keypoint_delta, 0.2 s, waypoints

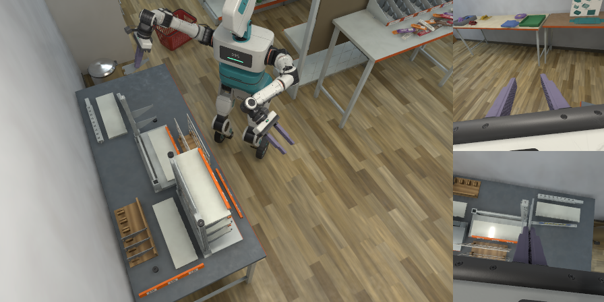R -464 1137 1256, -38 91 -18, -43 -1 90, 2. L 265 1227 811, 69 47 -56, -63 0 -78, 54. Base. Camera 1709, -1 84 54, 100 1 0

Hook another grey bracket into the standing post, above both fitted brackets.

R500537494497500504501500496 L500500500499500500500500500 B500500500
